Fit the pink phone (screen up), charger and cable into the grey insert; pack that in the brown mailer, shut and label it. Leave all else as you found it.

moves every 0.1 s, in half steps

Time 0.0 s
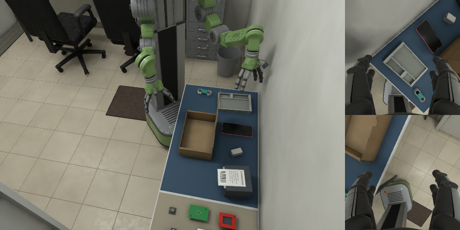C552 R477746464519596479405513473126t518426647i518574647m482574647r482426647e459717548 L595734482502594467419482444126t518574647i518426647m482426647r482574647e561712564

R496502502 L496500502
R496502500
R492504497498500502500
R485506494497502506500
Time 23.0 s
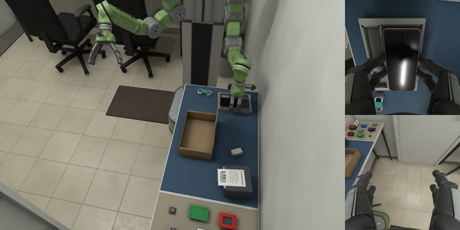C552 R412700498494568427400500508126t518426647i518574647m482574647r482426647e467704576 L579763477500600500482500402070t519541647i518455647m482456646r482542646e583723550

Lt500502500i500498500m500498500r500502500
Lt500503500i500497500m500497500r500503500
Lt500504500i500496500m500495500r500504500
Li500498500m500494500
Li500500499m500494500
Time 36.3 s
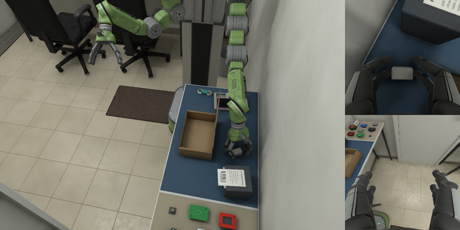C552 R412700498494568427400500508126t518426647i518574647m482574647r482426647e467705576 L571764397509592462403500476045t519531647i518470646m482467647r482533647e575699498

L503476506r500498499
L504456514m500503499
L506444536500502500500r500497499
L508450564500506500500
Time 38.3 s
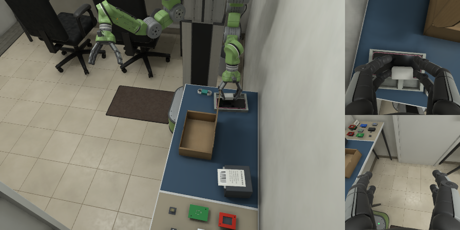C552 R412700498494568427400500508126t518426647i518574647m482574647r482426647e466705576 L569752480497592461400499505046t519531647i518469647m482468647r482532647e586721575

L463500565502508500500
L473500548502506500500
L487502526
Lm500507499
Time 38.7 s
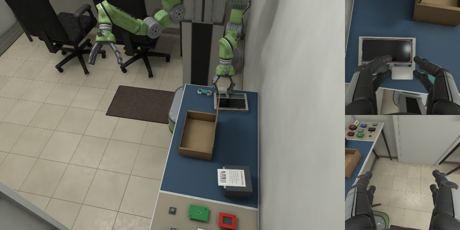C552 R412700498494568427400500508126t518426647i518574647m482574647r482426647e466705576 L563752490496592462401500510046t519531647i518469647m482468647r482532647e590720583

L500500502r500493499
hold
hold
L500512500
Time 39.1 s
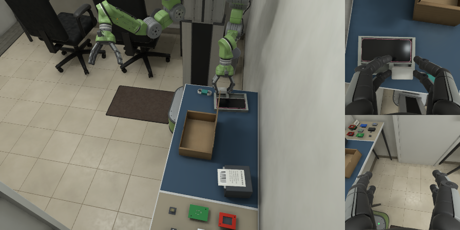C552 R412700498494568427400500508126t518426647i518574647m482574647r482426647e466705576 L563752490496593462401500510046t519531647i518469647m482468647r482532647e590720583

L500522498
L498526498
L500522500m500507499
L500518502
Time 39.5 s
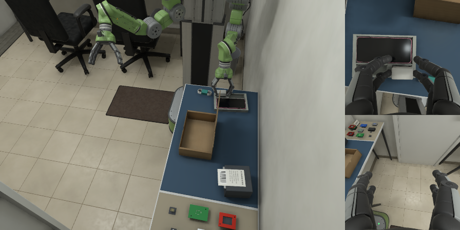C552 R412700498494568427400500508126t518426647i518574647m482574647r482426647e466705576 L563757490496593462401500510046t519531647i518469647m482468647r482532647e590721583

L500516502m500508499r500492499
L500516502
L502514502
L502510502
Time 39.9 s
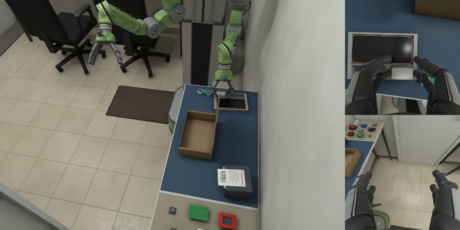C552 R412700498494568427400500508126t518426647i518574647m482574647r482426647e466705576 L563761490496593462401500510046t519531647i518469647m482468647r482532647e590722584

Lm500508499
hold
hold
Lt500506500i500494500m500503499r500498499
Lt500507500i500493500m500500499r500500499
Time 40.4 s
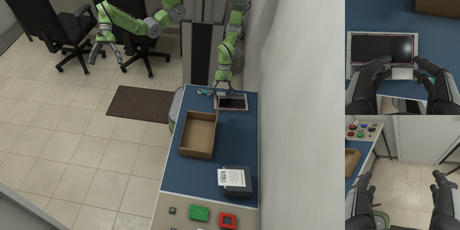C552 R412700498494568427400500508126t518426647i518574647m482574647r482426647e466705576 L563761490496593462401500510048t519532647i518468647m482468647r482532647e590722584

Lm500499500r500501500
Lm500498500r500501500
Lm500498500r500502500
Lm500497500r500503500
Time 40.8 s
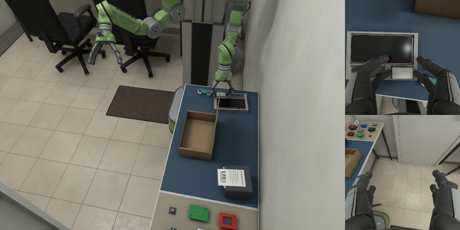C552 R412700498494568427400500508126t518426647i518574647m482574647r482426647e466705576 L563761490496593462401500510059t519538647i518463647m482466647r482534647e590722584

Lm500497500r500504500
Lm500497500
hold
hold
R519508494502496500500t500506500i500495500m500495500r500505500 L500478498t500494500i500506500m500506500r500494500
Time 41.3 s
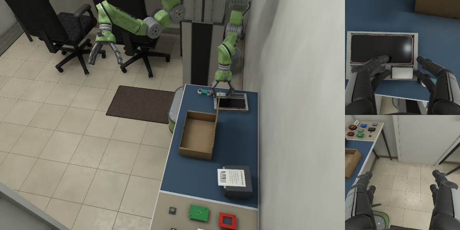C552 R412700498494568427400500508126t518426647i518574647m482574647r482426647e466705576 L563761490496593462401500510060t519538647i518462647m482463647r482538647e590722584

R542518485504494502500t500511500i500489500m500489500r500511500 L499456492t500489500i500511500m500512500r500488500
R566528476506490501500t500511500i500489500m500489500r500511500 L498434486t500488500i500512500m500512500r500488500
R581536470510486501500t500509500i500489500m500489500r500511500 L498420482498500500500t500496499i500506499m500505499r500495499
R589540467510484501500t500507500i500489500m500489500r500511500 L497412478498502500500t500487496i500519494m500519494r500481494
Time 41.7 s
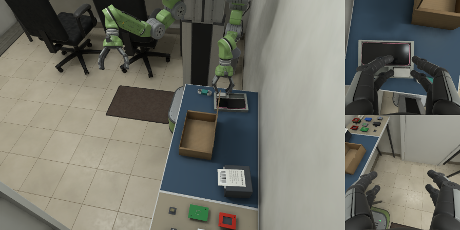C552 R424706493499572430400499501107t518439647i518561647m482561647r482439647e472707576 L562748487496592462401500510038t519527647i518473647m482473646r482527646e588720578

R592542465510484501500t500505500i500489500m500489500r500511500 L495410474498502500500t500499500i500502500m500501500r500499500
R594544464510484501500t500505500i500489500m500489500r500511500 L495410474496502500500t500490498i500513497m500513497r500487497
R592542465510484501500t500506500i500489500m500489500r500511500 L495410474496502500500t500503502i500494503m500494503r500506503
R592542465510484501500t500507500i500489500m500489500r500511500e517514492 L495408474496504500500e490480471
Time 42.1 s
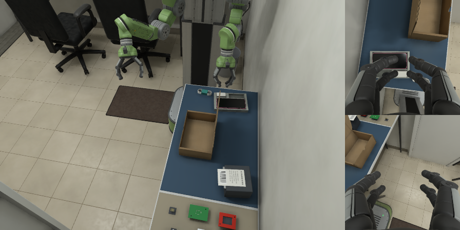C552 R444716485506577437401499489086t518446647i518548647m482548647r482452647e478710577 L561729481495591460401500512020t519519645i518483644m482483644r482517644e585714568

R592542465510484501500t500508500i500489500m500489500r500511500 L495408474
R594542462510484499500t500509500i500489500m500489500r500511500 L496410470496502500500e483460440
R594542464510484499500t500509500i500489500m500489500r500511500 L498412468494504501500
R593542467510482501500t500509500i500495500m500495500r500505500 L501418462488504503500e485474443
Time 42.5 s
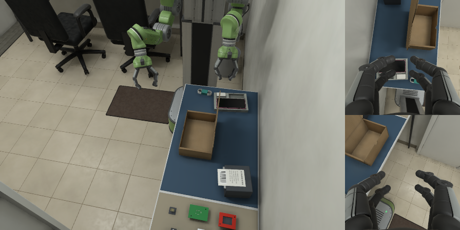C552 R464725477512582444402500478063t518456647i518535647m482535647r482465647e482712574 L560711475493590457401500514031t519524647i518476647m482477647r482524647e581705557

R595542470508480501500t500509500i500496500m500496500r500504500 L507420455484506504500e489482443
R595542485506476497500t500500499i500497499m500497499r500503499e507506489 L513428444478506505500e493494442
R597540502503472496500t500507499i500486497m500486497r500514497 L517436438472508505500
R594538525499466494500t500503500i500499500m500499500r500501500 L520448435468508506500
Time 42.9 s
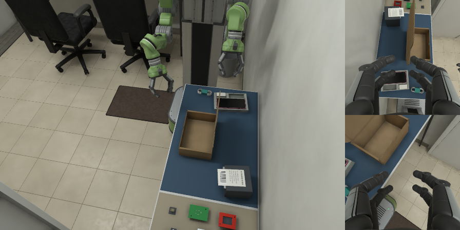C552 R485735473522585452408502462050t518463646i518529646m482529646r482471646e485714572 L562695462488583445402499519031t519524647i518476647m482476647r482524647e579703545

R590534544493462493500t500505500 L523456437468508506500
R587534556493458493500t500503500e508512531 L518466447474506505500e508518467
R584532560491458491500 L512476464480506504500
R582530563491458489500 L506488483
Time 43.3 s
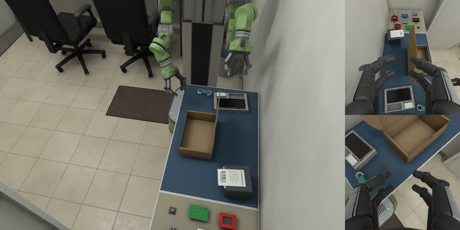C552 R504742483539581456423503437046t518468646i518530647m482530647r482470647e487718582 L565688450482571432403499525032t519524647i518476647m482476647r482524647e581706537

R582532563491456489500 L502496496494500501500
R584530560491456491500
R584532560491456491500
R580530559493458491500
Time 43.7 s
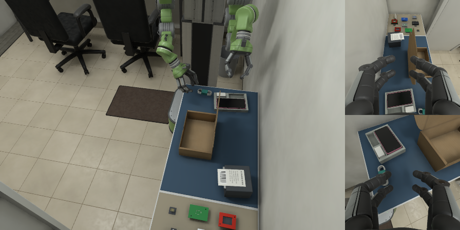C552 R523749496556576466446502416046t518469646i518530647m482530647r482470647e488721592 L566687450482569430403499525032t519524647i518476647m482476647r482524647e581707537

R573528554493462491500
R558520543495470493500
R540514531495478495500 L500498504
R520508518498488496500
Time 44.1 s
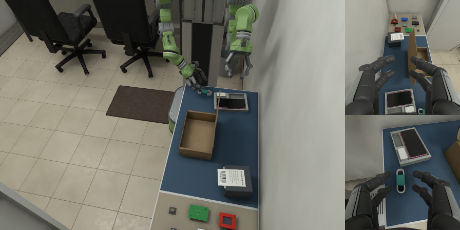C552 R535753505566572477467500406046t518469646i518530647m482530647r482470647e488722596 L566687450482569430403499525032t519524647i518476647m482476647r482524647e581707537

hold
R500498500
R500498500
R502500500
